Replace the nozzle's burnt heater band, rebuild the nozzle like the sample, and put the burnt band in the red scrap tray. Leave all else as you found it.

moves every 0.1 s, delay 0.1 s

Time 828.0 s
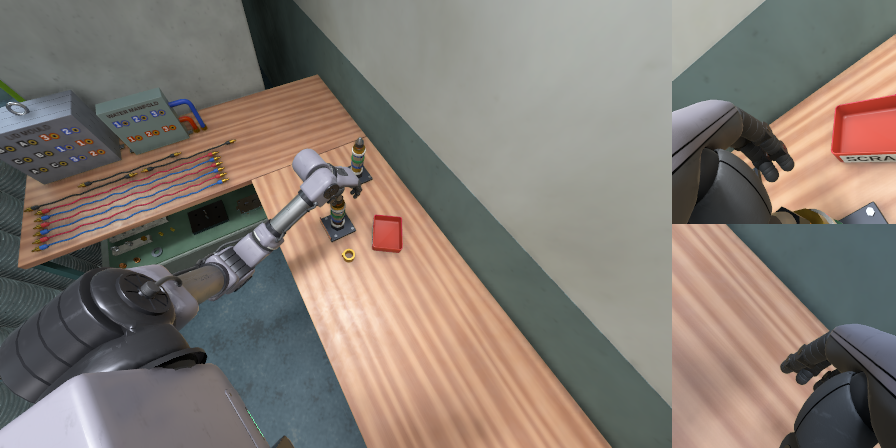C563 R596693181500600500574500567096t515488623i526605624m505606625r484606622l460602603e530616105 L512667365499600500413499450060t516496624i523421625m505421625r489460566l473462559e442643296 E548562

L510499516500501500500t501489500
L501499519500502500500t498489500
L493499519t495493500
L485500512t494498500
L481502505500502500500t494502500
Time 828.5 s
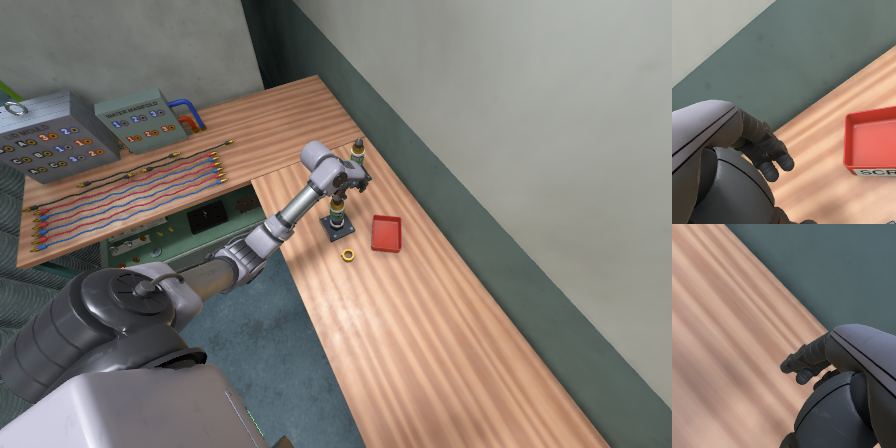C563 R593696179500600500574500567096t515488623i526605624m505606625r484606622l460602603e526619102 L512670370500600500412500453043t518479624i523421625m505421625r489460566l473462559e440643300 E548562

L481502497t496505500
L483502490500502500500t498508501
L490501484t500508501
L498501481500501500500t503507501
L506501482500501500500t505503500
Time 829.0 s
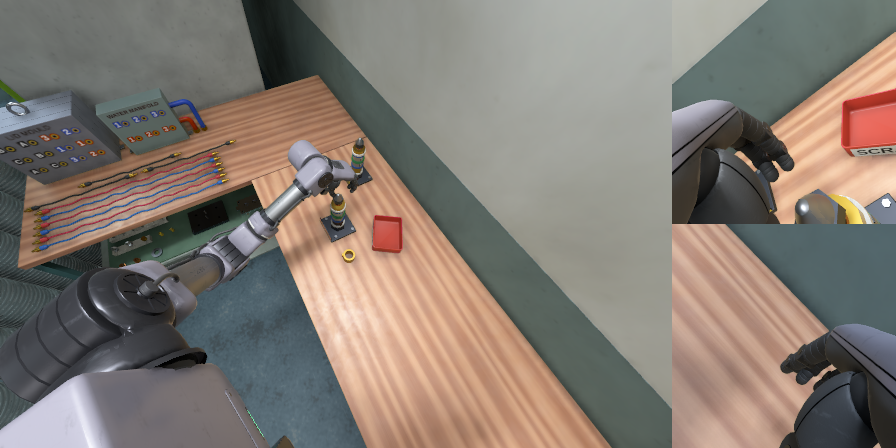C563 R596693181500600500574500567096t515488623i526605624m505606625r484606622l460602603e530616104 L507667369499600500411500455051t510487624i523421625m505421625r489460566l473462559e434641300 E548562

L509500486500501500500t505499500
L497498493500501499500t504496500
L483497500501500498500t503495500
L482497503501500498500t501496500
L493499501t499498500
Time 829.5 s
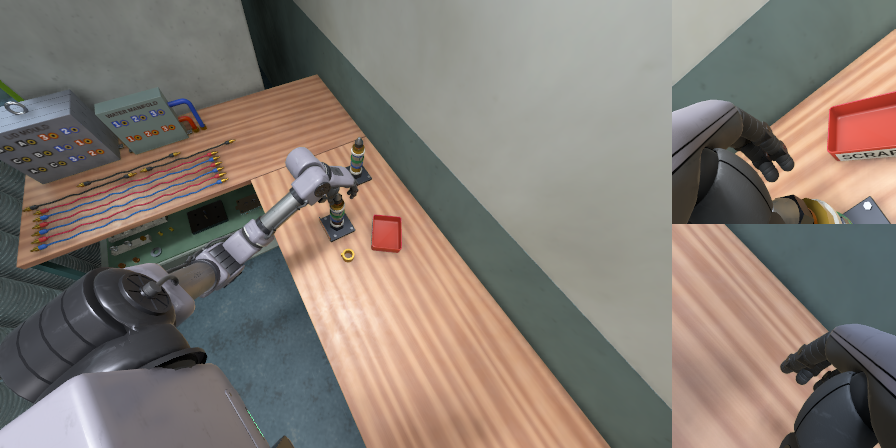C563 R596693181500600500574500567096t515488623i526605624m505606625r484606622l460602603e530616105 L506666365501600501410501456052t516488625i523421625m505421625r489460566l473462559e429641298 E548562

hold
hold
L499501500500507500500t500499500i500502500m500501500
L500501500500515500500t500495500i500505500m500504500
L500500501500518500500m500504500
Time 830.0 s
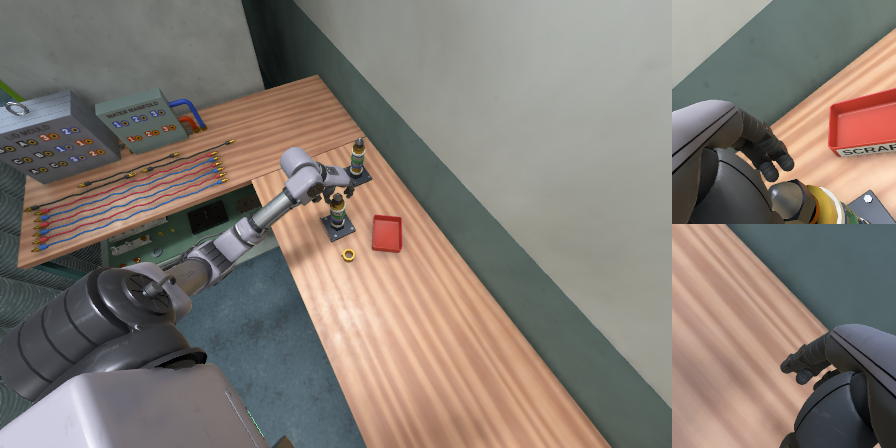C563 R596693181500600500574500567096t515488623i526605624m505606625r484606622l460602603e530616105 L504667365502600501407502462049t515485625i523422625m505421625r489460566l473462559e425639301 E548562

L500500500500517500500t500495500i500505500m500504500
L499501500500517500500t500496500i500505500m500504500
L500500500500517500500t500496500i500505500m500504500
L500499500500511500500t500496500i500505500m500504500
L500499500t500496500i500505500m500504500
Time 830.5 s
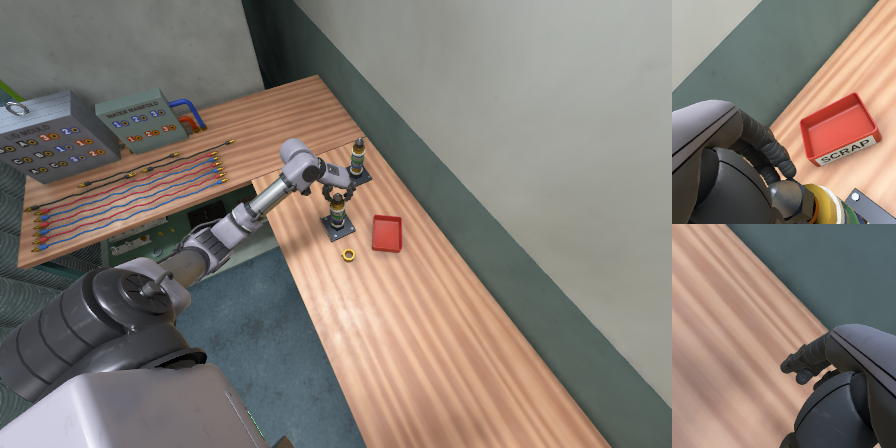C563 R596693181500600500574500567096t515488623i526605624m505606625r484606622l460602603e530616105 L504667365502600501400502492034t515478625i523430625m505428625r489460566l473462559e425635306 E548562

Lt500495500i500505500m500504501
Lt500495500i500501500m500504501
Lt500500499m500505500
Lt500497499i500502499m500501499
Lt501487497i499508498m500505498r500499499l500500499
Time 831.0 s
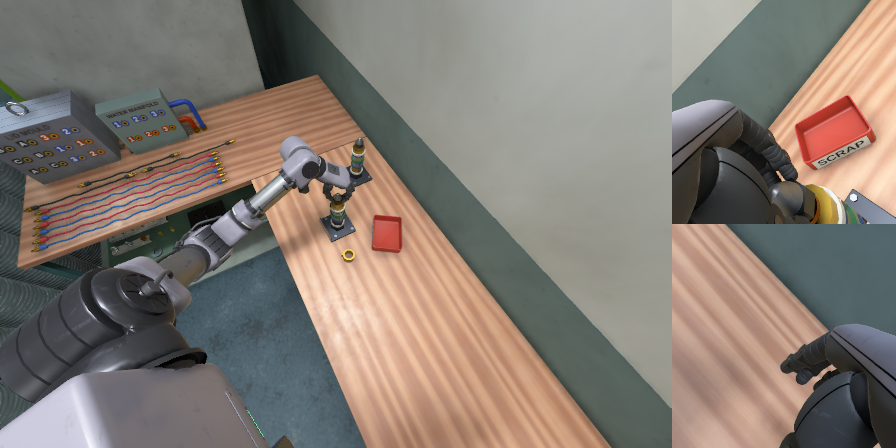C563 R596693181500600500574500567096t515488623i526605624m505606625r484606622l460602603e530616105 L504666365502600501400502493028t515476625i522432626m505433626r489460566l473462559e425635307 E548562

Lt502476493i499512497m500509496r500500497l500500497
Lt503469490i499515496m500513495
Lm500513495r500500497
L500500500500499500500t503471490i499515495r500500497l500500498
L500499500500493500500l500500498
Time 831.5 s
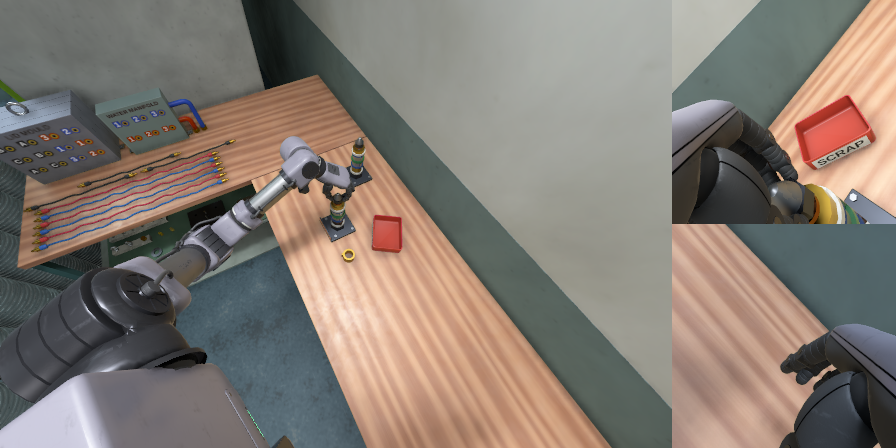C563 R596693181500600500574500567096t515488623i526605624m505606625r484606622l460602603e530616105 L504666365502600501400502493025t515474624i522434625m505433625r489460562l473462556e425635306 E548562

L501499500500485500500i499516495r500500497l500500498
L501498500500482500500l500499498
L500497500500482500500r500499497l500499498
L500498501500489500500
L500499500500496500500m500514494r500499498l500499498
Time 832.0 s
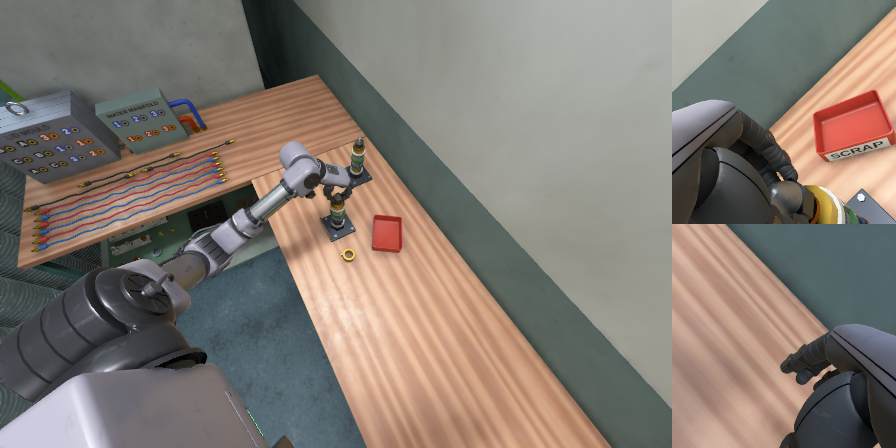C563 R596693181500600500574500567096t515488623i526605624m505606625r484606622l460602603e530616105 L504666365502600501406502467025t514474624i522434625m505433625r488459558l473461553e425638302 E548562

hold
L500500500
L500499500t504471490r500498499l500499499
L500493500
L499486502500499500500
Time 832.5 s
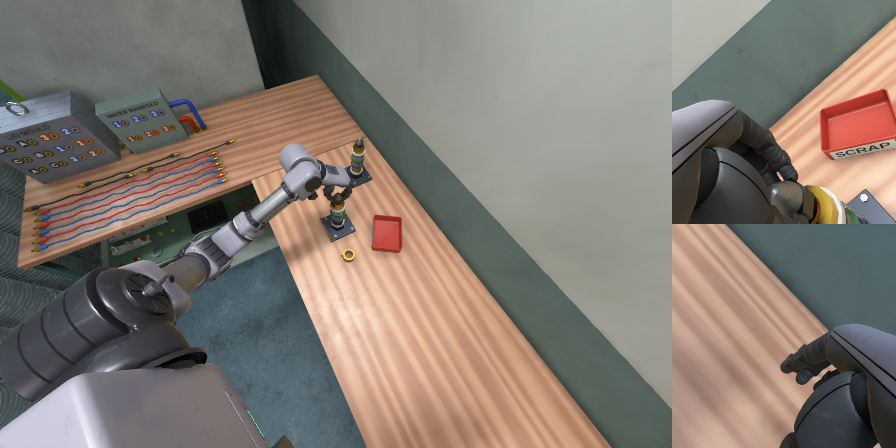C563 R596693181500600500574500567096t515488623i526605624m505606625r484606622l460602603e530616105 L504665365502600501406502466025t514474624i522434625m505433625r488458556l472460551e425638302 E548562

L493484512500495500500
L487490521500490500500
L483511527500488500500
L484535526500488500500
L485550524500488500500
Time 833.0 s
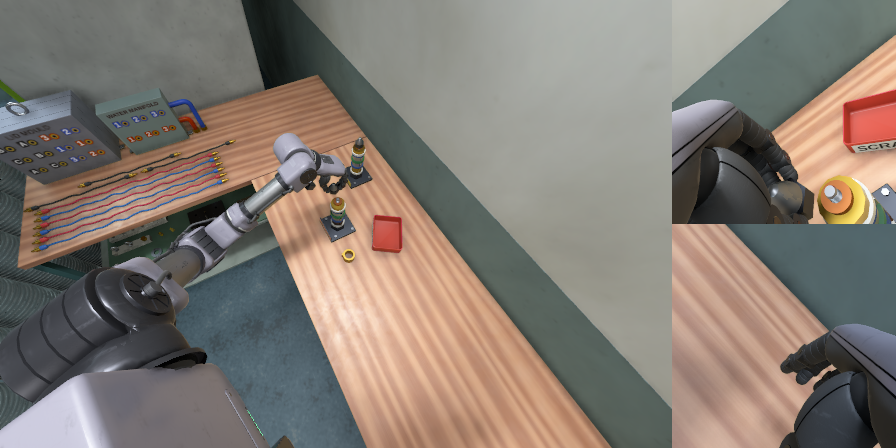C563 R596693181500600500574500567096t515488623i526605624m505606625r484606622l460602603e530616105 L499665374502600501412502453025t514474624i522434625m505433625r488457555l472460551e422635305 E548562

L487553521501489500500
L487553520501490500500
L487554519501491500500
L488555518500491500500
L491554515500492500500t505471490m500513495
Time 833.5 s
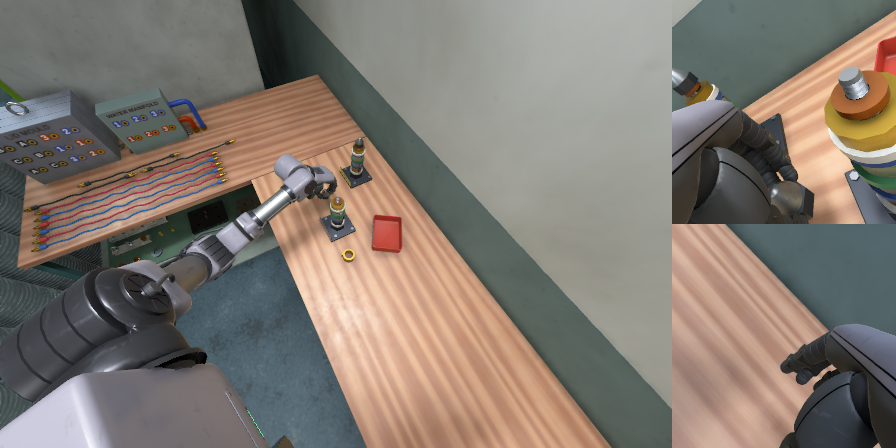C563 R596693181500600500574500567096t515488623i526605624m505606625r484606622l460602603e530616105 L492689384502600501421502439025t514474624i522434625m505433625r488457555l472460551e427639302 E548562

L495547509501495501500
L498540504
L500526500
L500515500
L501506500
